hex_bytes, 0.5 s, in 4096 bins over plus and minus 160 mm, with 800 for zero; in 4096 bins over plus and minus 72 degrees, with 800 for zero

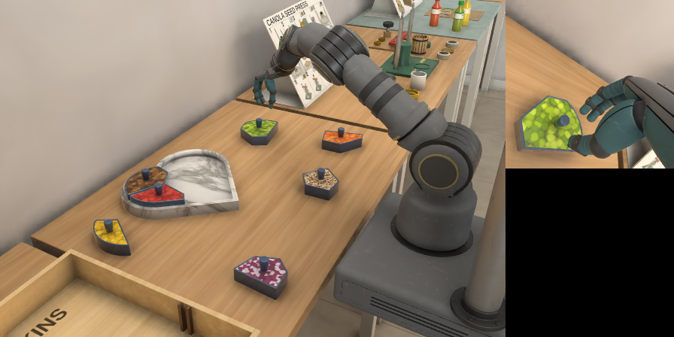R 24 555 1284, 0 100 0, -61 0 79, 28, tips 13 19 105, 20 60 106, 6 60 105. Base. Camera 1467, -1 51 86, 100 2 0

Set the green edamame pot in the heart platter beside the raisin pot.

7E7828838801800804A76800800800800800800800800800800800800
